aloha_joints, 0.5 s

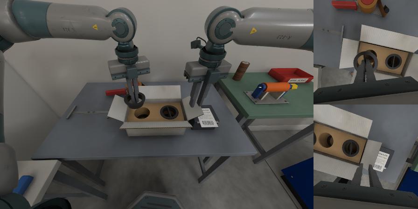R joints 112 33 -91 118 -68 91 -112, 481 -111 188, 0 0 -100, 30 -95 0, 22. L joints 117 36 -98 119 -67 87 -71, 483 141 184, -1 1 -100, 48 -88 -1, 5. Torso joints 554. Base. Camera 137 9 502, 71 8 -70, 11 -99 0
[2.046, 0.631, -1.715, 2.082, -1.167, 1.522, -1.233, 0.04, 1.960, 0.572, -1.590, 2.063, -1.192, 1.586, -1.954, 0.17, 0.554, 0.000, 0.000, 0.000]

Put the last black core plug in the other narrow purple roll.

[1.947, 0.581, -1.762, 2.104, -1.294, 1.434, -1.208, 0.00, 1.958, 0.573, -1.590, 2.065, -1.194, 1.584, -1.953, 0.17, 0.555, 0.000, 0.000, 0.000]
